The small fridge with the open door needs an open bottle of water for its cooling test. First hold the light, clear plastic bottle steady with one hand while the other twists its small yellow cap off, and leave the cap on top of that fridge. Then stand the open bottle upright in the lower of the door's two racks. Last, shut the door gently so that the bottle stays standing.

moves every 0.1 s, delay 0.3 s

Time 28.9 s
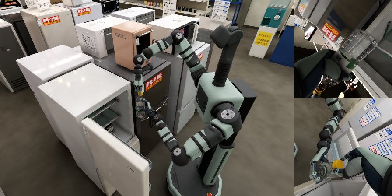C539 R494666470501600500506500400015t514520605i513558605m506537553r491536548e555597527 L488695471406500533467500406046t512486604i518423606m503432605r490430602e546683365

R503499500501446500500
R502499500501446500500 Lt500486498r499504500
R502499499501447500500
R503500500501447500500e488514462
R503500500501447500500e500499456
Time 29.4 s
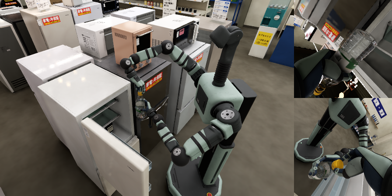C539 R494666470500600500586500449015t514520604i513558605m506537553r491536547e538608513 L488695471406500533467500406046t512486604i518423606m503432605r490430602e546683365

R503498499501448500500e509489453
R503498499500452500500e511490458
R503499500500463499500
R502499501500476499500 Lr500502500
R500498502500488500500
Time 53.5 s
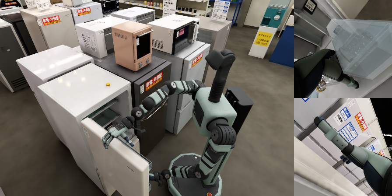C539 R461676375459585466435447445046t604509531i517568606m504567605r490568602e539651462 L489795380433501426574502433081t513510603i518410604m504412605r489411602e589751380

L522496523
L529495528
L530495526
Re498506499 L519496517
Re496509500 L507498507
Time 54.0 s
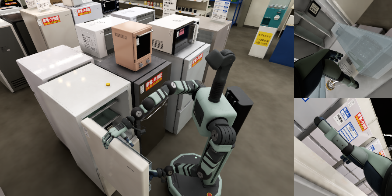C539 R461676375459585466435447445046t604509531i517568606m504567605r490568602e539651462 L497794388433502426574502433081t513510603i518411604m504412605r489411602e593752381

Re495511500
Re495511500
hold
Re496510499
R502499502
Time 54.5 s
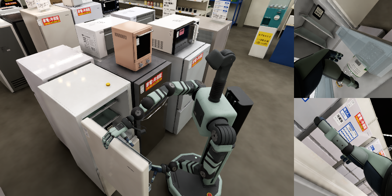C539 R461676375459585466435447445046t604509531i517568606m504567605r490568602e538654462 L503793393433501426574502433081t513510603i518411604m504412605r489411602e598753382

Re496512499 L502499501
R501502502 L517496505
R501504502501500499500 L536492508
R503505502501500498500 L550488506
R504508501502500498500 L556485500e545495484
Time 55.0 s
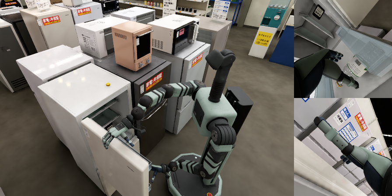C539 R461676375459585466435447445046t604509531i517568606m504567605r490568602e536658463 L504793393433501426574502433081t513510603i518411604m504412605r489411602e598753382

R503512501502500497500 L558485496e554492487
R502514502503499496500 L558485494e553488489
R502514502503499496500 L553487495e546486490
R502511502502500498500 L544489495e535486492
R503508500501500499500e499510497 L533492497e526489495
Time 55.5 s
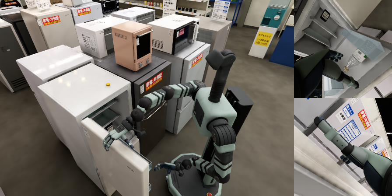C539 R462681375463587468433451443046t604509531i517568606m504567605r490568602e536660461 L531787394433502426574502433081t513510603i518411604m504412605r489411602e617751375

R501505502501500499500e497514499 L521494498e520492499
R500505504501500498500e498511499 L511497500e512495501
Le505498501
L501499501
hold
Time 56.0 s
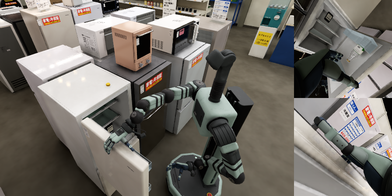C539 R462686375467590471432456442046t604509531i517568606m504567605r490568602e537664458 L549782391433502426574502433081t513510603i518411604m504412605r489411602e635745371

hold
hold
L500500501
L500501501
hold
hold
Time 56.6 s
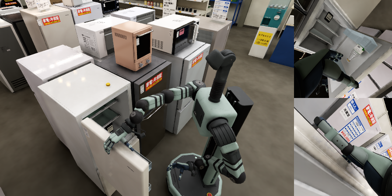C539 R462686375467590471432456441046t604509531i517568606m504567605r490568602e536665458 L549782392433501426574502433081t513510603i518411604m504412605r489411602e636744371

L501499501
hold
R504499504
R508500509
R512500515
R514500518500501500500
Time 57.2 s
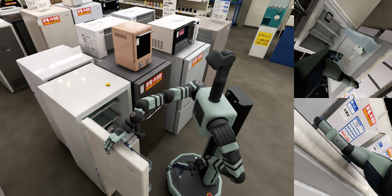C539 R462686375467590471432456441046t604509531i517568606m504567605r490568602e536665458 L549782392433501426574502433081t513510603i518411604m504412605r489411602e636744372

R516499519
R518499522500502500500i501499499
R518499525
R518499527500501500500
R517499529500501500500i500501500r499498500
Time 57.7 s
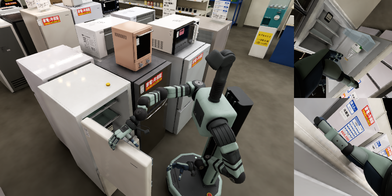C539 R468686382467590472431456442046t604509531i517568606m504568605r490571602e528670471 L549782391433501426574502433081t513510603i518411604m504412605r489411602e636744372

R517499530501502500500e495510524
R516499531500502500500
R514499532500502500500
R512498534500502500500e497497528
R510499535e498490532
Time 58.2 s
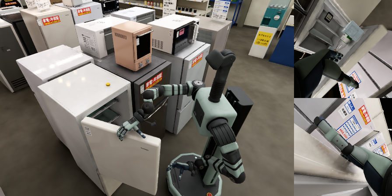C539 R477686396465590473430456444046t604509531i518568605m504568605r489571602e524674486 L549782392433501426574502433081t513510603i518411604m504412605r489411602e636744372

R509499535500502500500e501484536
R507499536e502483535
R505499536500502499500e505483535
R503499536500502499500e506488533
R501499536500502500500e506497531
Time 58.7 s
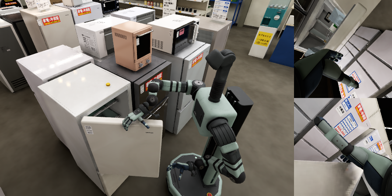C539 R481686413464590474428455446046t604509531i518568605m504568605r489571602e522672501 L549782392433501426574502433081t513510603i518411604m504412605r489411602e636744372

R499499535500502500500e506504529
R497500535
R495500535500502500500
R493499535500502500500
R491499535500502500500
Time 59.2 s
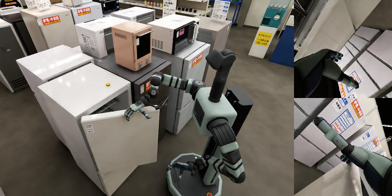C539 R482686432464590475426456449046t604509531i518568605m504568605r489570602e525669519 L549782392433501426574502433081t513510603i518411604m504412605r489411602e636744372

R490499534500502500500e510508524
R488500533500502500500e510509522
R486500530500502500500e509508518
R486499528500502500500
R487499525
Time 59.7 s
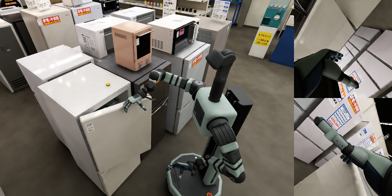C539 R477686449463590476425456451046t604509531i518568605m504568605r489570602e531671533 L549782392433501426574502433081t513510603i518411604m504412605r489411602e636744372

R487499521500501500500r500499500
R488499517500501500500
R489499514500501500500
R491499513500501500500
R492500511
